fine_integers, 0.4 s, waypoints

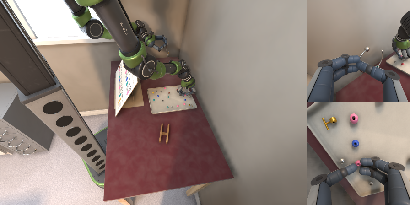R 572 -222 4, 2 -2 -100, -65 76 -3, 5, tips 0 -12 129, 12 12 131, -12 8 131. L 629 64 231, 63 -77 -14, -72 -51 -47, 0, tips 0 3 129, 12 -6 132, -12 -6 132. Base. Camera -38 -600 732, 42 49 -77, 78 -63 2
57178,-22188,447,-10837,29336,-372,481,0,-1225,12947,1152,1169,13125,-1152,763,13070,62894,6388,23112,16915,-13978,18771,0,0,281,12928,1151,-615,13193,-1152,-639,13203,0,0,0

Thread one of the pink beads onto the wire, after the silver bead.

57151,-22201,324,-10839,29344,-359,0,0,-828,12747,1152,783,12896,-1151,667,12869,62860,6395,23034,16904,-13900,18777,0,0,-215,12632,1152,-205,12898,-1152,-137,12902,-2,1,6
